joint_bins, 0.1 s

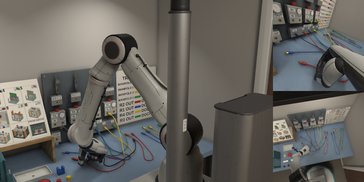R joints -21 35 121 109 -45 8, 619 63 5, 36 11 -93, 28 -96 0, 0, tips 25 56 155, 27 74 157, 9 64 90, -14 61 80, -31 59 73. Torso joints 579. Base. Camera -507 652 689, 75 -61 -25, -63 -77 -1

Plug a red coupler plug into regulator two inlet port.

128 128 128 128 128 128 0 128 128 128 128 128 128 128 128 129 128 127 130 128 127 129 128 128 128 128
